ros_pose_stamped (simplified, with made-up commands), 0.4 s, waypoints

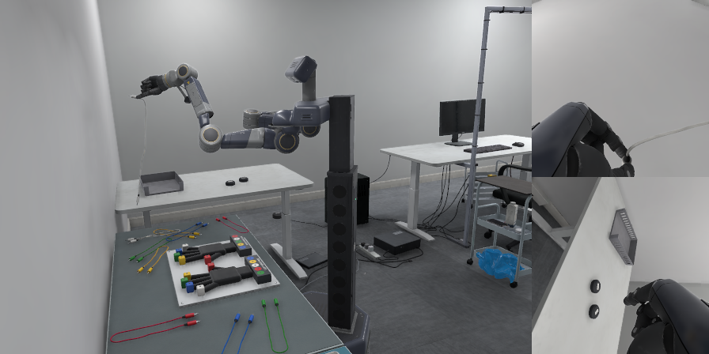R 321 -447 1074, 20 -61 -77, 95 31 0, 72, tips 15 -12 123, 15 106 124, 6 43 74, -10 40 66, -21 39 60. L 689 327 1394, 67 66 -34, -70 71 0, 0, tips 15 -37 124, 16 -59 125, 7 -45 63, -10 -43 56, -22 -42 51. Base. Camera -403 1696 1451, 35 -90 -25, -94 -35 -4
right_pose: {position: {x: 0.3210, y: -0.4466, z: 1.0741}, orientation: {x: 0.553, y: 0.760, z: -0.202, w: 0.275}}
right_gripper: {position: 0.0717}
right_thumb: {thumb_x: 0.0151, thumb_y: -0.0123, thumb_z: 0.1230}
right_index: {index_x: 0.0155, index_y: 0.1055, index_z: 0.1238}
right_middle: {middle_x: 0.0059, middle_y: 0.0434, middle_z: 0.0740}
right_ring: {ring_x: -0.0101, ring_y: 0.0402, ring_z: 0.0664}
right_little: {little_x: -0.0214, little_y: 0.0391, little_z: 0.0600}
left_pose: {position: {x: 0.6886, y: 0.3272, z: 1.3935}, orientation: {x: -0.312, y: 0.758, z: 0.218, w: 0.529}}
left_gripper: {position: 0.0003}
left_thumb: {thumb_x: 0.0149, thumb_y: -0.0366, thumb_z: 0.1235}
left_index: {index_x: 0.0158, index_y: -0.0587, index_z: 0.1253}
left_middle: {middle_x: 0.0067, middle_y: -0.0450, middle_z: 0.0629}
left_ring: {ring_x: -0.0098, ring_y: -0.0432, ring_z: 0.0562}
left_little: {little_x: -0.0218, little_y: -0.0416, little_z: 0.0510}
base: {forward: 0.0000, left: 0.0000, turn_left: 0.000}

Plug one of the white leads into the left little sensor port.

right_pose: {position: {x: 0.3208, y: -0.4467, z: 1.0741}, orientation: {x: 0.553, y: 0.760, z: -0.202, w: 0.276}}
right_gripper: {position: 0.0716}
right_thumb: {thumb_x: 0.0149, thumb_y: -0.0120, thumb_z: 0.1231}
right_index: {index_x: 0.0157, index_y: 0.1056, index_z: 0.1242}
right_middle: {middle_x: 0.0059, middle_y: 0.0434, middle_z: 0.0739}
right_ring: {ring_x: -0.0101, ring_y: 0.0404, ring_z: 0.0663}
right_little: {little_x: -0.0211, little_y: 0.0383, little_z: 0.0604}
left_pose: {position: {x: 0.6884, y: 0.3281, z: 1.3932}, orientation: {x: -0.313, y: 0.757, z: 0.218, w: 0.530}}
left_gripper: {position: 0.0000}
left_thumb: {thumb_x: 0.0159, thumb_y: -0.0431, thumb_z: 0.1214}
left_index: {index_x: 0.0168, index_y: -0.0522, index_z: 0.1233}
left_middle: {middle_x: 0.0067, middle_y: -0.0450, middle_z: 0.0639}
left_ring: {ring_x: -0.0098, ring_y: -0.0430, ring_z: 0.0572}
left_little: {little_x: -0.0214, little_y: -0.0415, little_z: 0.0512}
